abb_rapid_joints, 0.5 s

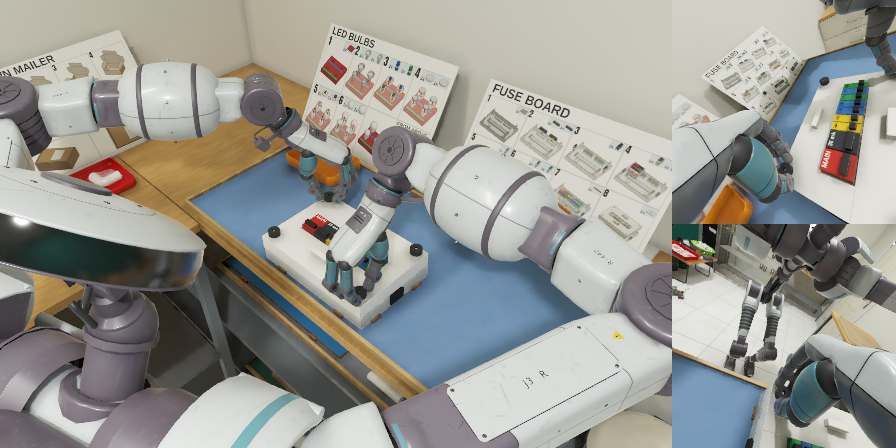R joints 130 44 -90 112 130 -87 -84, 557 -89 95, 0 -1 -100, -88 48 -1, 15, tips 21 40 153, 34 76 155, 9 75 153. L joints 141 46 -105 102 102 -48 -8, 779 92 97, 1 2 -100, -50 87 1, 15, tips 22 -40 153, 34 -76 154, 9 -75 154. Torso joints 276. Camera -44 -398 824, 66 38 -65, 46 -89 -6
T_ROB_R: MoveAbsJ [130.3,44.2,-90.5,111.8,129.9,-87.3,-83.9], vmax, fine, tool0;
T_ROB_R: g_MoveTo 14.5;
T_ROB_R: Set_thumb [21.1,40.2,152.6];
T_ROB_R: Set_index [34.1,75.7,154.9];
T_ROB_R: Set_middle [8.5,74.7,153.4];
T_ROB_L: MoveAbsJ [140.8,46.0,-104.7,101.5,102.5,-47.8,-8.3], vmax, fine, tool0;
T_ROB_L: g_MoveTo 15.0;
T_ROB_L: Set_thumb [21.9,-39.9,152.8];
T_ROB_L: Set_index [33.9,-75.7,154.4];
T_ROB_L: Set_middle [8.8,-74.9,153.7];
Set_torso [275.5];

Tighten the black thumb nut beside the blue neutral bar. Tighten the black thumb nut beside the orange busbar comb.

T_ROB_R: MoveAbsJ [135.3,57.0,-95.6,124.4,116.1,-57.7,-37.1], vmax, fine, tool0;
T_ROB_R: g_MoveTo 0.4;
T_ROB_R: Set_thumb [22.8,56.2,147.6];
T_ROB_R: Set_index [32.1,66.0,151.9];
T_ROB_R: Set_middle [8.5,68.5,151.6];
T_ROB_L: MoveAbsJ [129.5,38.2,-90.2,83.5,124.7,-75.6,-65.7], vmax, fine, tool0;
T_ROB_L: g_MoveTo 0.5;
T_ROB_L: Set_thumb [22.7,-55.0,148.6];
T_ROB_L: Set_index [32.0,-68.7,152.0];
T_ROB_L: Set_middle [8.8,-69.3,151.6];
